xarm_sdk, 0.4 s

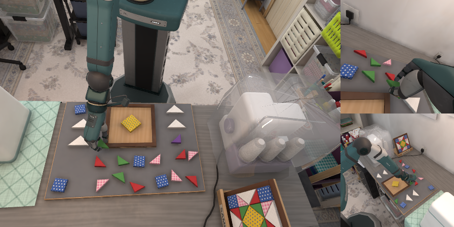R 667 67 72, 4 19 -98, 98 -18 1, 8, tips 15 32 125, 15 65 125, 7 44 68. Base. Camera 937 280 782, -56 -1 -83, -23 96 14
arm.set_servo_cartesian([666.5, 66.8, 72.4, 179.6, -11.3, 79.7])
arm.set_gripper_position(68)
arm.move_thumb(15.0, 31.6, 124.6)
arm.move_index(14.9, 65.0, 125.2)
arm.move_middle(6.6, 43.6, 68.3)
base.move(0.0, 0.0, 0.0)

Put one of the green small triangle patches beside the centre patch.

arm.set_servo_cartesian([600.8, 111.8, 62.0, 179.8, -11.1, 84.8])
arm.set_gripper_position(0)
arm.move_thumb(15.2, 36.0, 123.7)
arm.move_index(15.2, 60.7, 124.3)
arm.move_middle(6.5, 43.6, 69.0)
base.move(0.2, 0.0, 0.0)
